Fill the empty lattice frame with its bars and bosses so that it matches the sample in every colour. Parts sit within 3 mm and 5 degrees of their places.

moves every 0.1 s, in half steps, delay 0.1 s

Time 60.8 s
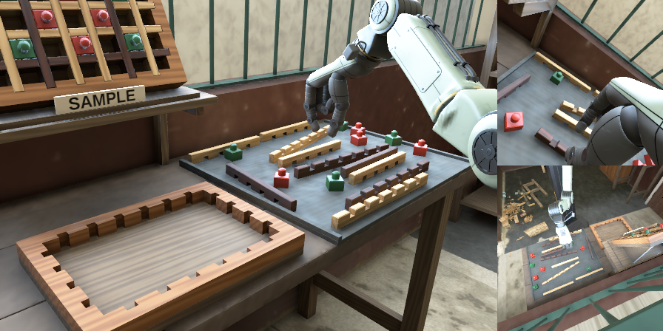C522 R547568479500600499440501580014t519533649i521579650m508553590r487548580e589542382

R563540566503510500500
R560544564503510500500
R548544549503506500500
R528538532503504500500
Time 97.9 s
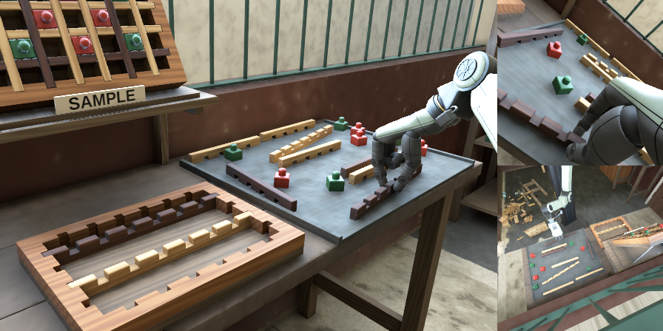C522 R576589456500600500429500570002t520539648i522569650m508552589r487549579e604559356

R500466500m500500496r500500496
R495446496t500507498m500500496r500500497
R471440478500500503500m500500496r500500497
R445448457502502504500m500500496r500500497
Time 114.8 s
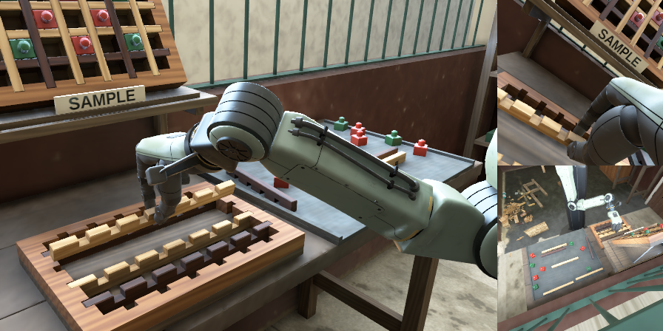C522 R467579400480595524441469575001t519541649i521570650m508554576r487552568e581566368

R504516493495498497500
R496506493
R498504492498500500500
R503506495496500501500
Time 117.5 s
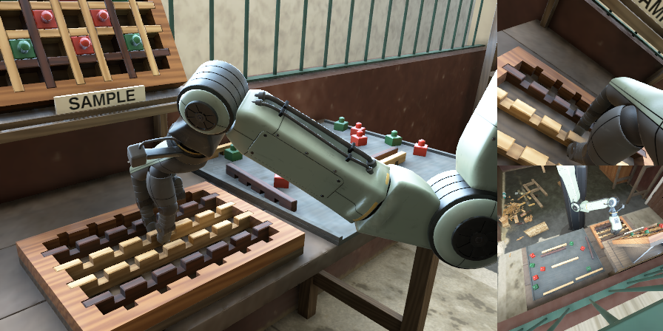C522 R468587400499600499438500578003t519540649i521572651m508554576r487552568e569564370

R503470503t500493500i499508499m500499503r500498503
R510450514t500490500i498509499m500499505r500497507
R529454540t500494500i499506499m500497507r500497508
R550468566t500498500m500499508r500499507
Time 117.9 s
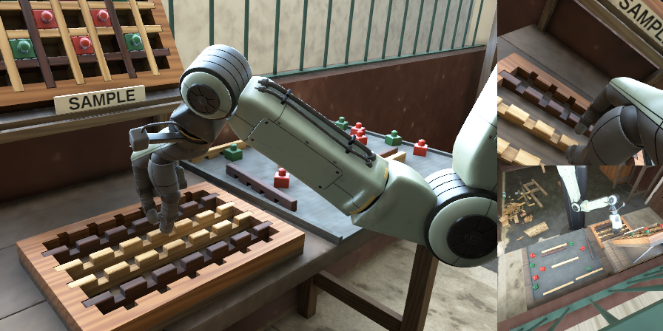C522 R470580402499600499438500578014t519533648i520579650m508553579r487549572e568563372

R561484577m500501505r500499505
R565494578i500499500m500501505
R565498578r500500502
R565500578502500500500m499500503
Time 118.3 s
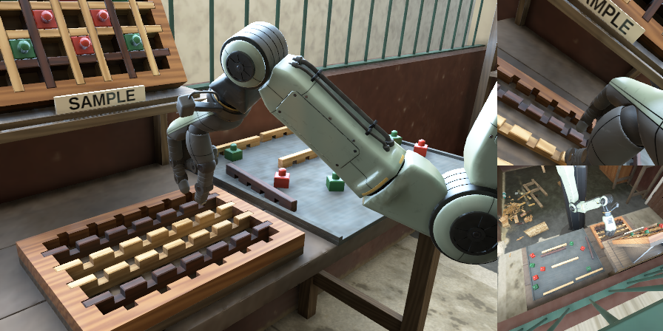C522 R483577419499600498438501578015t519532648i520580650m508552587r487548579e576565375

R567502578m499501502
R567500576
R567500576m500500501
R567500578502500500500
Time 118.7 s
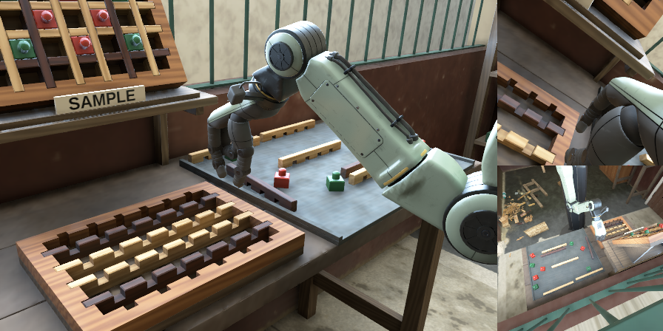C522 R498577436499600499437500578015t519532648i520580650m508553589r487549579e582565376

R565500578
R565500578
R563500579
R561500579
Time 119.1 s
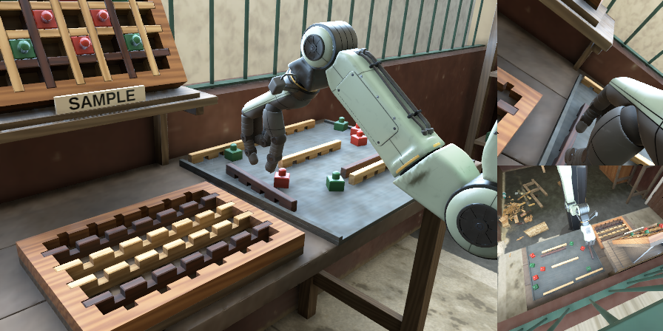C522 R513577454499600499437500578014t519532648i520580650m508552589r487549579e583565380

R560500582501500498500
R560500584
R557500585
R553500588502500500500
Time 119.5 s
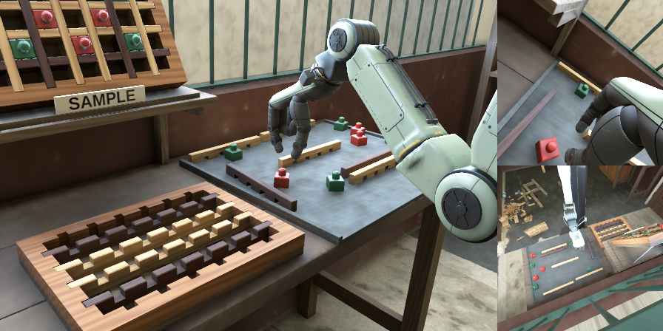C522 R527577473499600499437501578014t519532648i520580650m508552589r487549579e583564389

R551500588
R547502589
R543510588
R535518582
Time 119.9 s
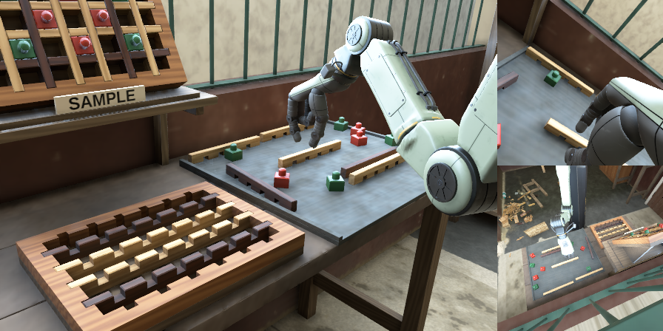C522 R538577493499600499437500577014t519532648i520580650m508552589r487549579e583560402

R523526558
R512528532
R505518511
hold
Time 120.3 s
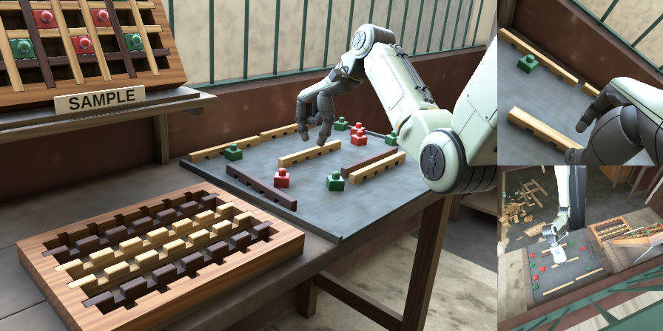C522 R542583504499600499437500577014t519532648i520580650m508552589r487549579e584558407

R500502498
hold
R498502500t500501500i500499500
R498514499t500504500i500496500
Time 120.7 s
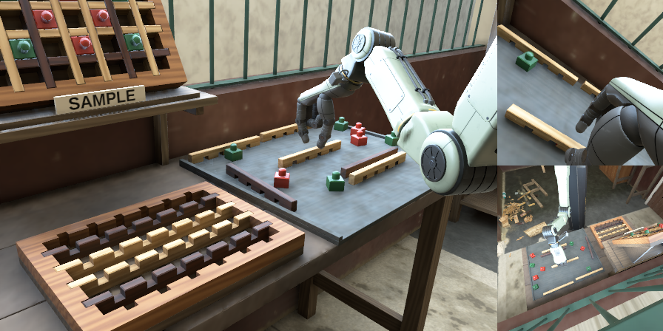C522 R542583504500600500437500578014t519532648i520580650m508552589r487549579e584558406

R498528499502500500500
R498526499t500504500i500496500
R500518500t500503500i501495500
R500510500t500503500
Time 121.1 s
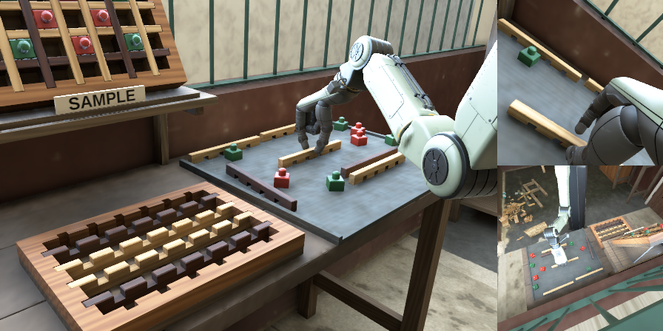C522 R542588504500600500437500578008t520537648i521576650m508552589r487549579e584559404

Rt500503500i501495500
Rt500503500i500496500
Rt500503500i500496500
Rt500501500i499500500
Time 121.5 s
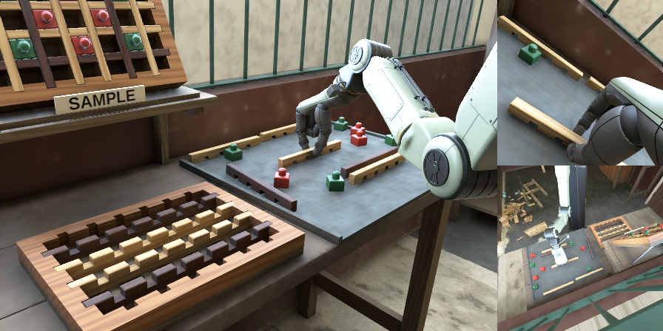C522 R542589504500600500437500578003t520540649i521571650m508552589r487549579e584559404

Rt500503499i500496499m500500499
R502498500t500505498i501494498m500500496r500500496
R502490500
R500466500t500506499i501493498m500500496
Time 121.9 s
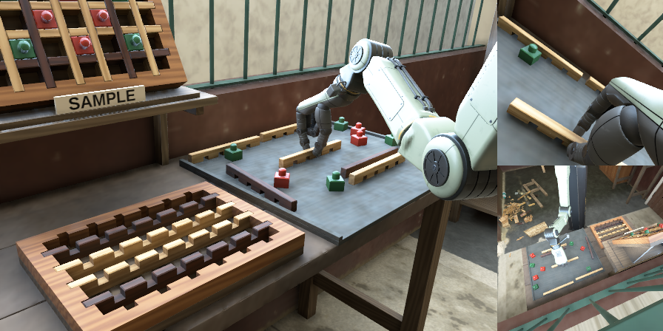C522 R542588504500600500437499578001t519540648i522569650m508552586r487549576e584559404

R497444495500498500500t501506499i501494498m500500496r500500497
R480440468500486500500m500500496r500500497
R462450441503474503500m500500496r500500497
R452470424503468505500m500500496r500501497
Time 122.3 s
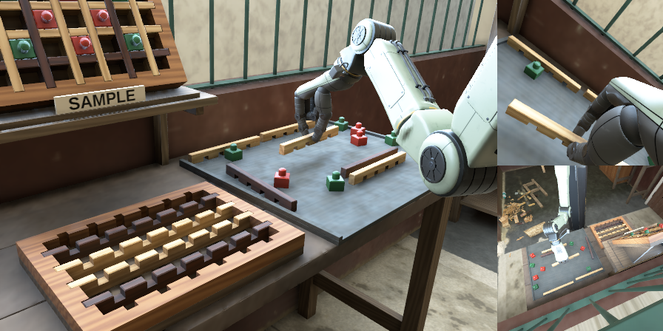C522 R538576497499600502429497571001t519540649i522569650m508553582r487549573e583559404

R448488416503466505500
R447496414503464505500m500501498r500501498
R447500414501462506500
R445502415502462508500r500501498
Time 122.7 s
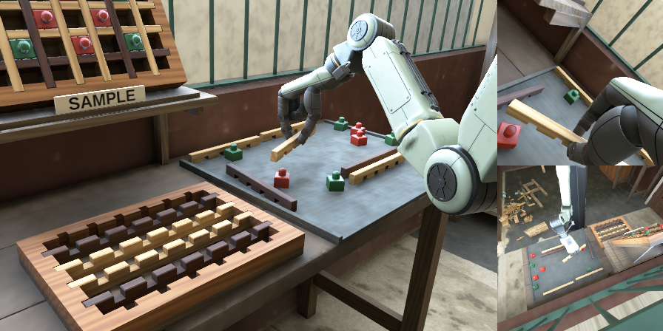C522 R526574479494600505413493549002t519540649i522569650m508553578r487550570e583562395

R445502415502462508500
R447502414500464506500
R447500414500464508500
R445500415500462508500
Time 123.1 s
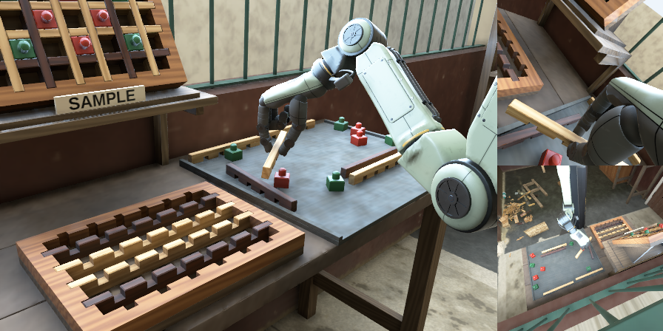C522 R514574460488599505404487523002t519540649i522569650m508554578r487551569e583564388

R445500415498462509500
R445502415498464509500
R448502416498464509500
R447502414498462509500
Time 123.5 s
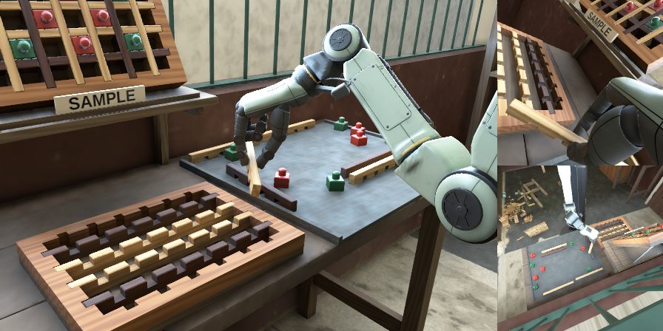C522 R502574441482598501402482495002t519540649i522569650m508554578r487551569e583565384

R446502417496462507500
R446500417496464507500
R446500417496464509500
R446502417496464509500
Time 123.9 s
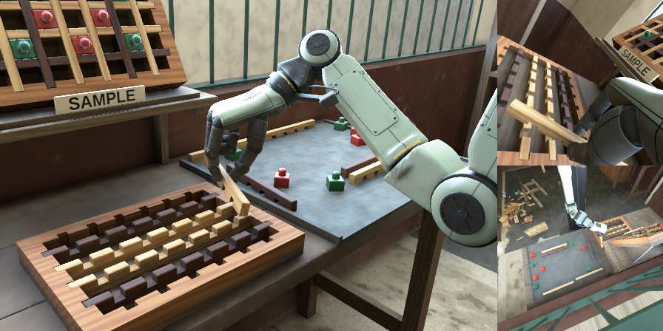C522 R489574422477597494408477468002t519540649i522569650m508554578r487551569e580564383

R446502417496464507500
R446504419494464508500
R450510424494466508500
R461518442495474505500
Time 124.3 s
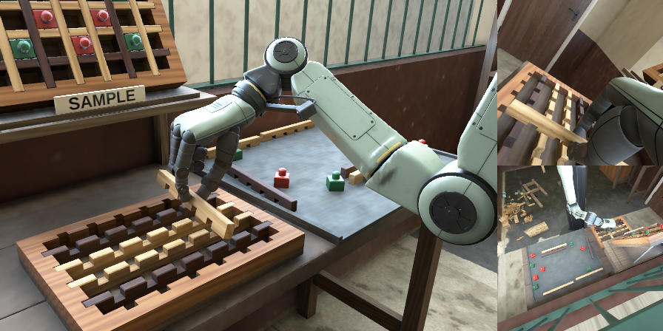C522 R478576404476596484421471446002t519540649i522569650m508554578r487551569e574563383

R474522463497484503500
R489516482497492503500
hold
hold
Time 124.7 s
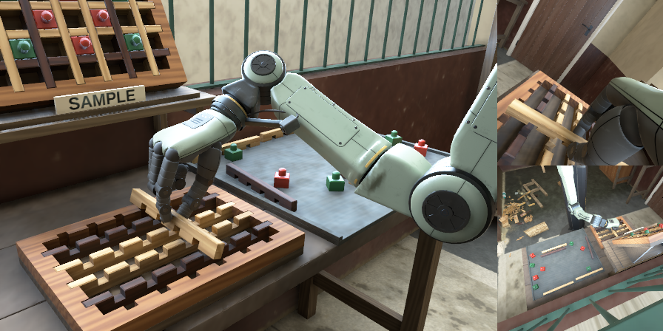C522 R474579398476595481426469440002t519540649i522569650m508554578r487551569e572563383

hold
R503510503503504497500
R508518506505506495500
R509512502
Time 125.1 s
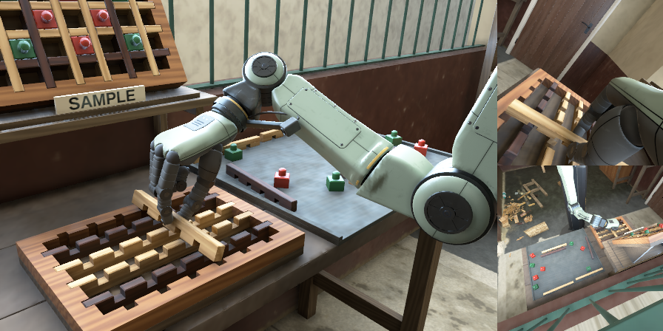C522 R475581399477596483424472442002t519540649i522569650m508554578r487551569e573563382

R507504496
R506504499500500498500
R503508503499500494500
R499508502509500485500
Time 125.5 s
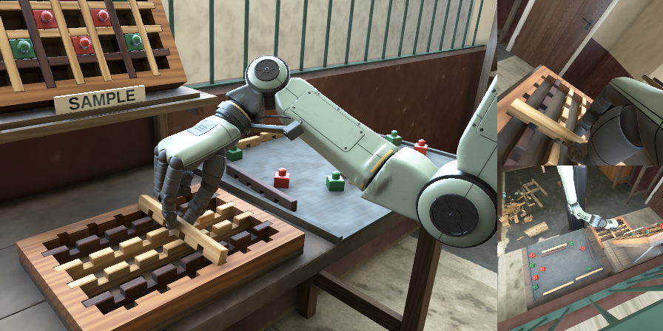C522 R477582399479596483423473442002t519540648i522569650m508554578r487551569e574564382

R495504497519500477500
R490504492524500473500
R490504492524500473500
R493500496515500484500
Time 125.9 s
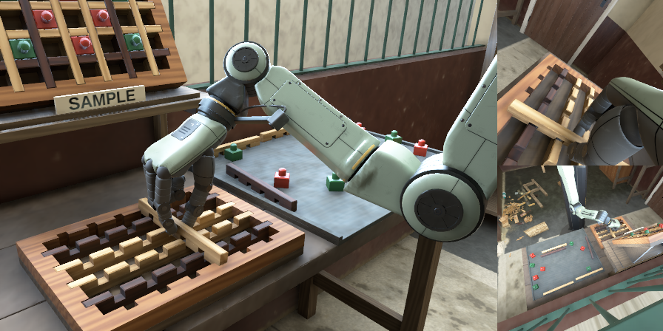C522 R476584399498600499420498440002t519541648i522569650m508554578r487551569e566562383

R498496499
hold
hold
R500510500t502508498i501493498
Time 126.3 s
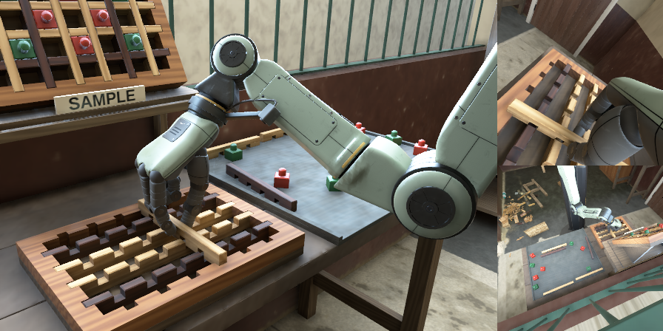C522 R476583399500600501420501440002t519541648i522569650m508554578r487551569e565561383

R500518498t503514496i502488496
R500520498t503517495i503485495m500500499
R500518500i502485495m500500498r500501499
hold
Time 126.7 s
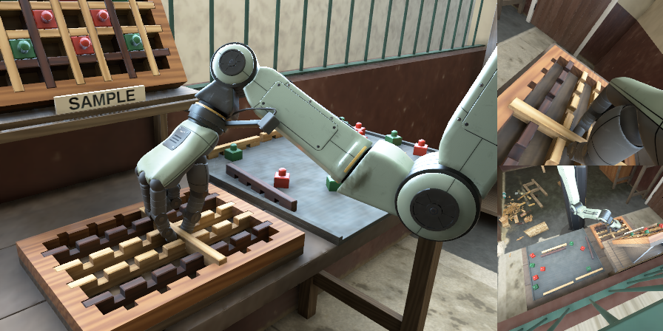C522 R475587398500600501420501439001t520541648i522569650m508554577r487551569e566562382

R500502500
hold
R500502500
Rt502512496i502489496
Rt501504499i501496499
R500500500t500499500i500501500
hold
Rt500499500
R500498500i500501500
R500492500t500497500i499503500
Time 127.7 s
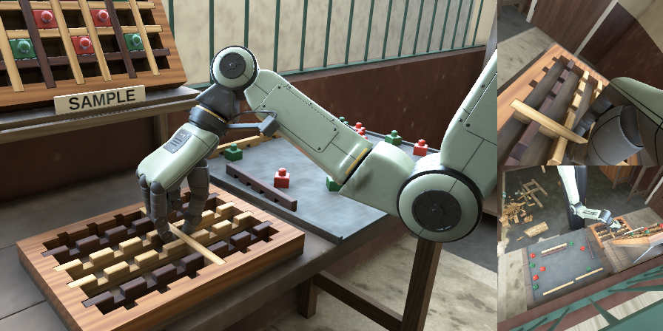C522 R476588398500600501420500440004t519539649i522571650m508554577r487552568e567562382

R503470503500502500500t501493500i499508500m500500502r500499503
R511450512500504500500t501492500i499509500m500497505r500498507
R534452535500512500500t500496500i499506500m500499509r500497508
R558466559500522498500t500499500m500500505r500498507
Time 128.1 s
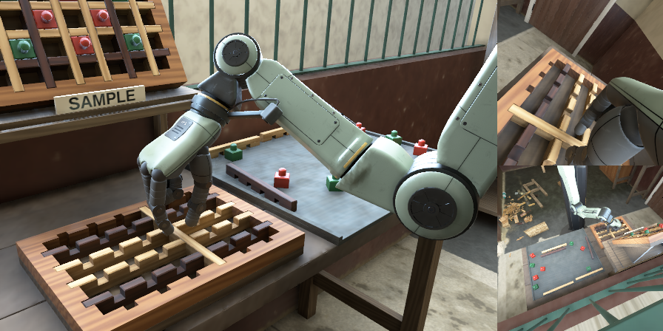C522 R478580401500600501419500442014t520532649i521579650m508552580r487550573e566562384

R570482573500526498500m500500503r500499505
R568494580500526500500m500500503
R564500583500526498500
R561502586500528498500m500500503r500500501
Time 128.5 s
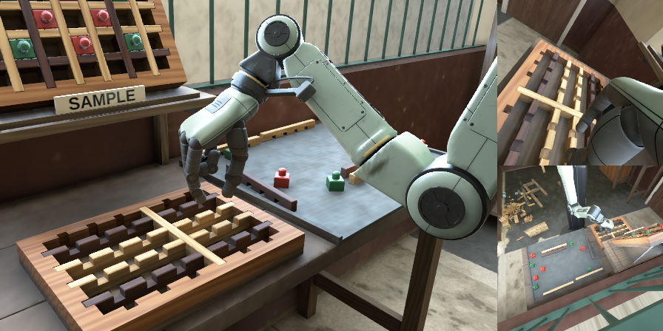C522 R492576417499600500409500459014t520532649i520580650m508552586r487548579e574563386

R558502589501528498500m500500503
R554502592501528498500
R550502593501528498500m500501502
R546502593501528498500
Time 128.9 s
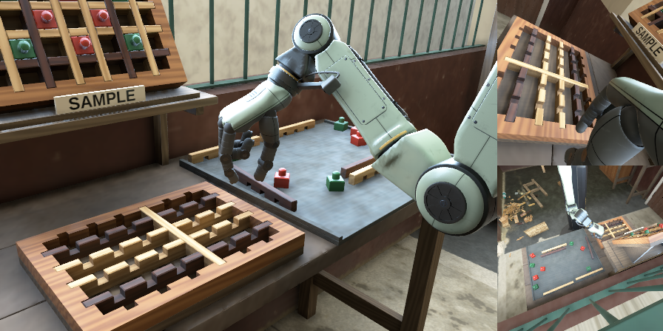C522 R505576437500600500402500479014t520532649i520580650m508552589r487548580e578563390

R543500596502528500500
R540500599502528500500
R538502600501528498500
R534500601501528498500
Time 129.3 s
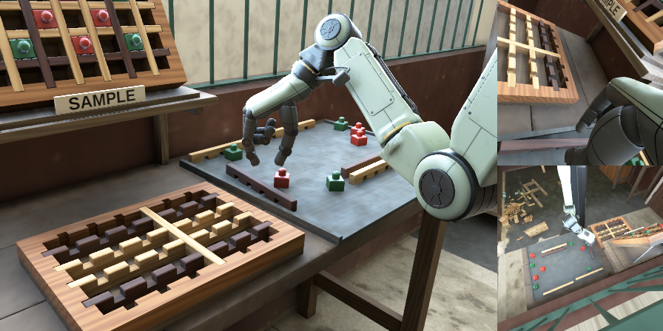C522 R514576458500600500400500501014t520532649i520580650m508552590r487548580e578561398

R530500602502528500500
R528500602502528500500
R528502602502526500500
R524500603502528500500
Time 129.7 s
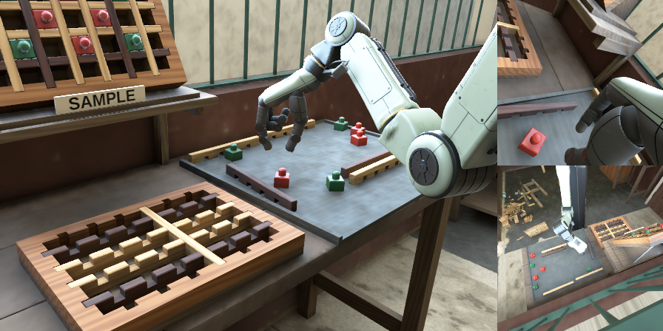C522 R521576481501600499402501522014t520532649i520580650m508552590r487548580e578557409

R520500604502528500500
R520500604502528500500
R518500605502528500500
R516500605504528501500
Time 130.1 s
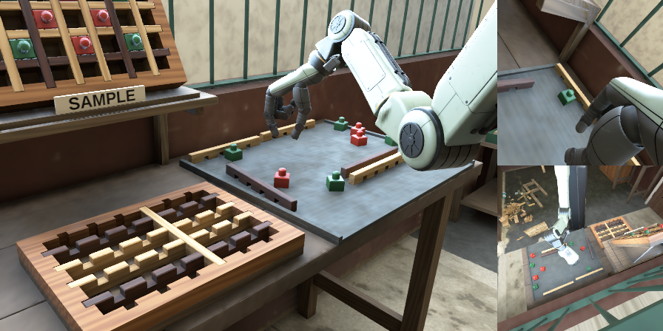C522 R526577504501600498409501542014t520532649i520580650m508552590r487548580e577550422

R516500605504528501500
R516500605502528500500
R514500606504528499500
R514502604504528499500
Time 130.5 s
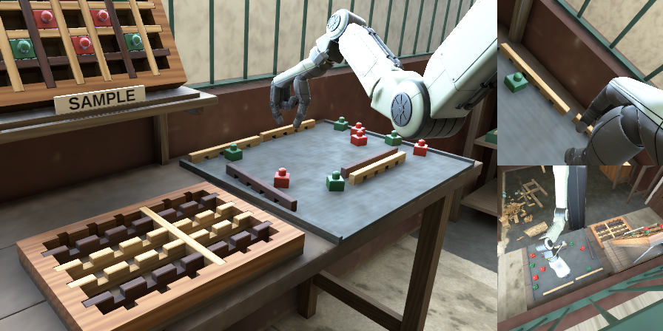C522 R529576527500600498420501560014t520532649i520580650m508552590r487548580e576539435

R512508596504526499500
R509514586504524501500
R508524564504518501500
R504530542504512499500
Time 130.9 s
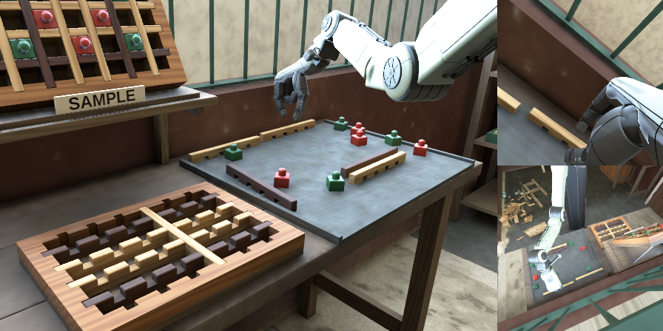C522 R532579547500600499432501574014t520532649i520580650m508552590r487548580e575527446

R502524522
hold
R500502500
hold
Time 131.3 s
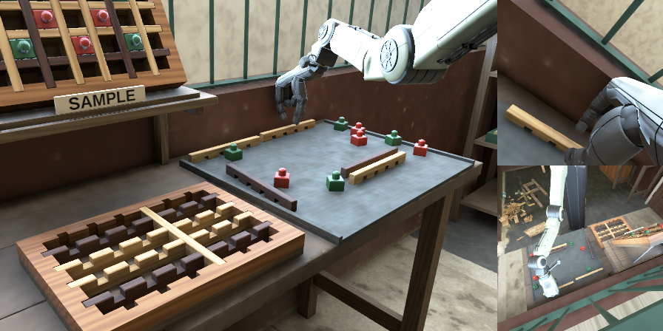C522 R532583551501600500435501576014t520532649i520580650m508552590r487548580e575525448

hold
hold
hold
R499500502
hold
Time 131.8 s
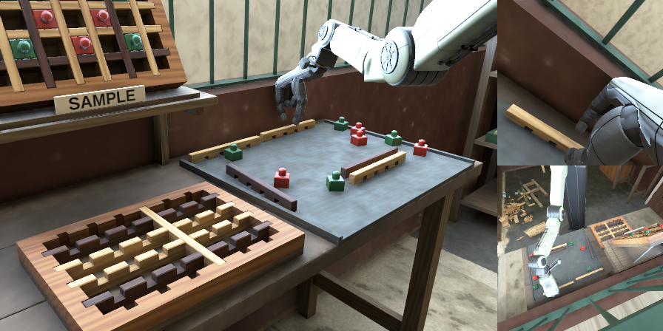C522 R532583551501600500435500576014t520532649i520580650m508552590r487548580e575525448

hold
hold
R501516498499502502500t500502500i500497500
R501530496t500505500i501494500
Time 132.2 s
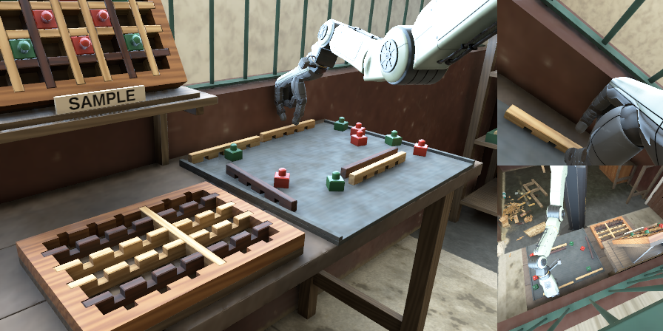C522 R532583552500600500435500576014t520532649i520580650m508552590r487548580e575525448

R501528498
R500518500t500504500i501494500
R500508500t500504500i501495500
Rt500504500i501495500
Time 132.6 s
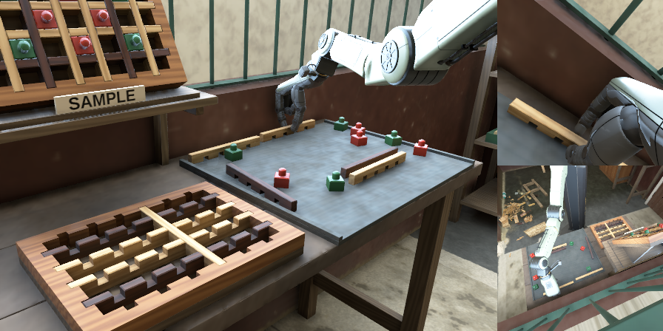C522 R532589551500600499436500577006t520538649i521573650m508552590r487548580e575525448

Rt500504500i501494500
Rt499500500i500499500
Rt500504499i500495498m500500499r500500499
Rt500506498i500493497m500499496r500500496
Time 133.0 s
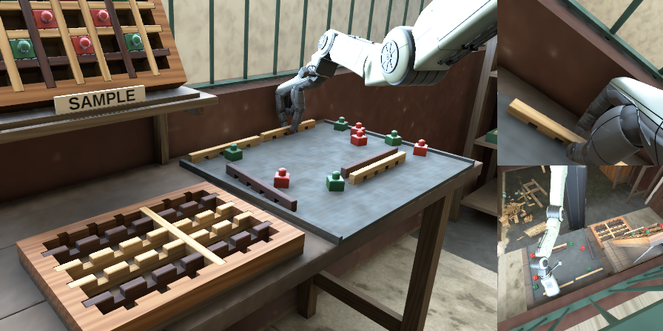C522 R532589551500600500436500577003t520539649i522570651m508552590r487548580e575525448

R500496500i501494498
R500488500t501507498i501493498m500500496r500500496
R500466500m500500496r500500497
R499446496500498500500m500500496r500500497
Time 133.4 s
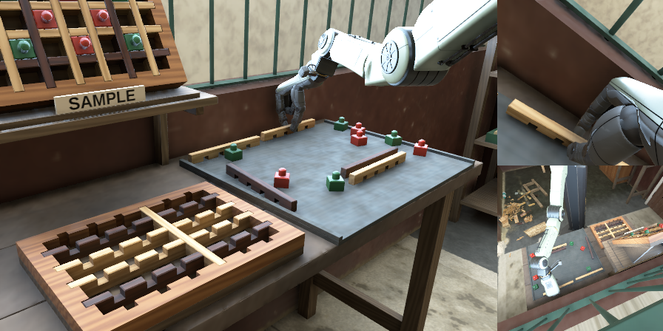C522 R532587551500600499436500577001t519540648i522569650m508552585r487548575e575526447

R493444473502492501500m500500496r500500497
R486456446502484501500
R481470426501476504500m500500497r500501497
R475482411501472504500
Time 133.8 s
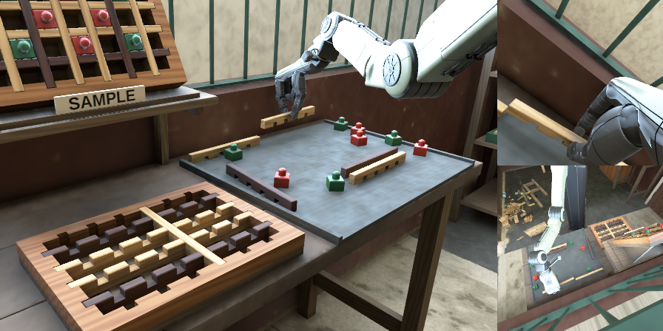C522 R530576543498600502430498571001t520540648i522569650m508552581r487548572e576534440

R474494399503468503500m500501498r500501498
R475500395501466506500m500501498r500502499
R477502394500466506500
R479502394500466506500
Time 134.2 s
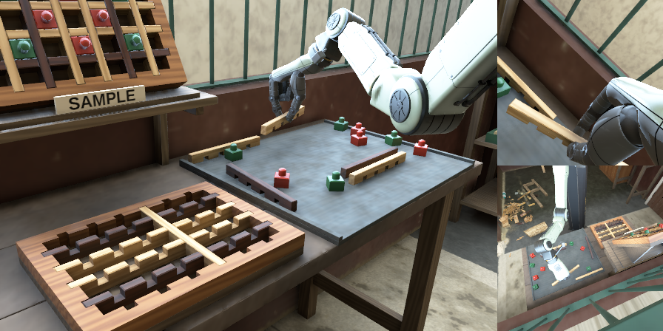C522 R525574521494600504415493552001t520540648i522569650m508553578r487550569e578546426

R479502394500466506500
R477502394500466506500
R477502394500466506500
R478502396500466506500
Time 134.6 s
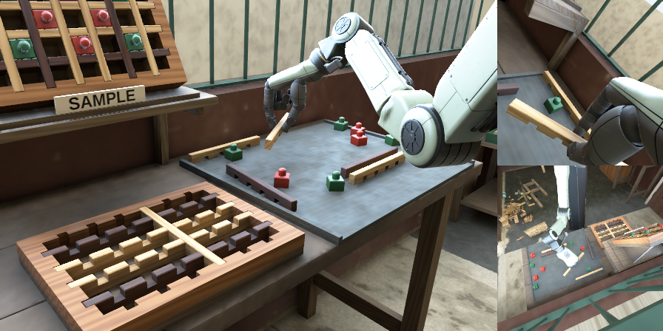C522 R520574498489599504405488529001t520540648i522569650m508553578r487551569e579555414

R478502396498466507500
R477502394498466507500
R475502395498466507500
R474502397498466507500
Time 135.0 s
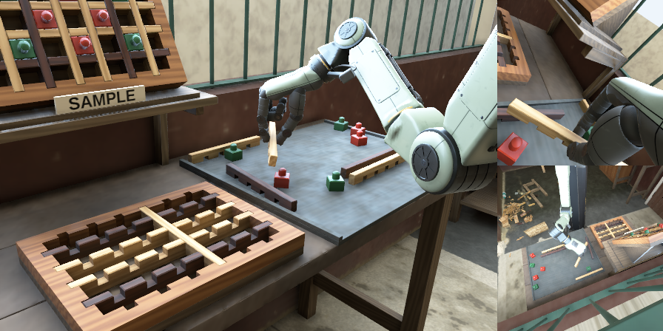C522 R515574474483599502402483504001t520540648i522569650m508553578r487551569e580559403

R472502398498464507500
R468500399496464507500
R466500399496466507500
R466502399496466507500
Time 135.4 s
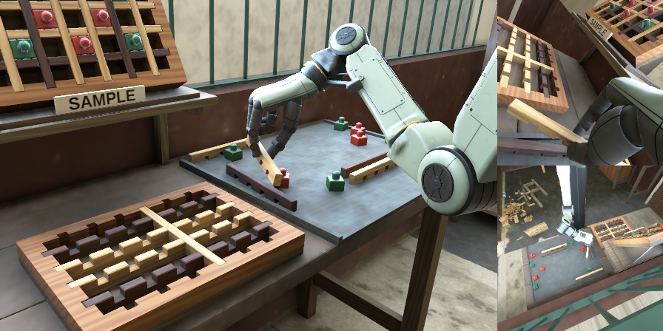C522 R508574452479598496405478478001t520540648i522569650m508553578r487551569e581562394

R463502402495466505500
R459500403495466505500
R455502404496468507500
R454508408496468507500
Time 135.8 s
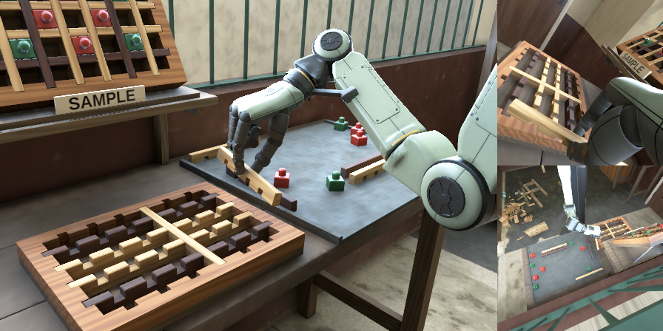C522 R500574430477597489414474456001t520540648i522569650m508553578r487551569e579563388

R458514422495472505500
R468522446495480503500
R482520469495488503500
R493510487
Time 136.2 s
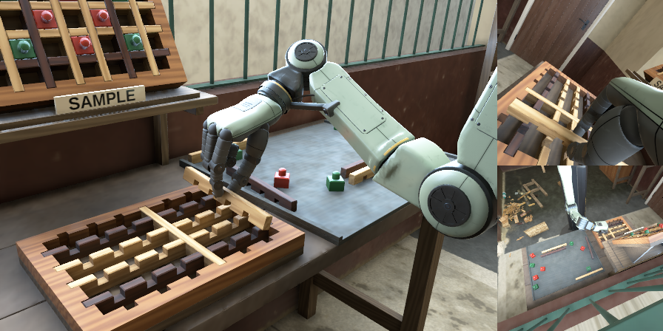C522 R492578415477596482424471442001t520540648i522569650m508553578r487551569e577564386

hold
hold
R503512505502500500500
R508522508501500498500
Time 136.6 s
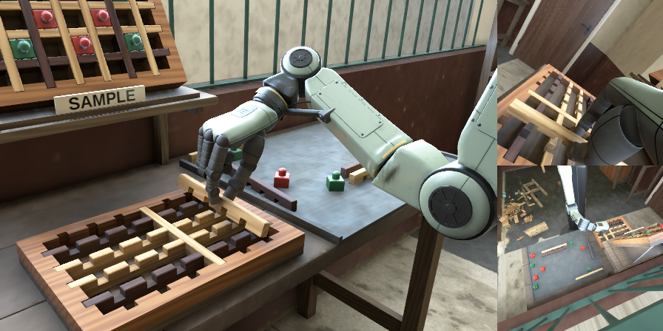C522 R491579414476595482425470441001t520540648i522569650m508553578r487551569e578564386

R509516502
R507506496
R506506499500500498500
R505508503500500494500
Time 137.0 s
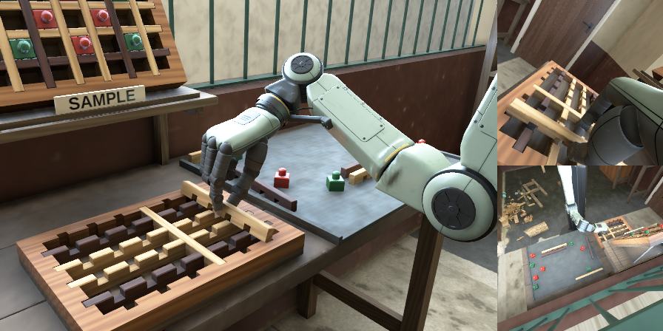C522 R493582414477596482425471441001t519540648i522569650m508553578r487551569e578564385

R500508502509500485500
R495506497519500477500
R490504492524500473500
R487504491524500473500
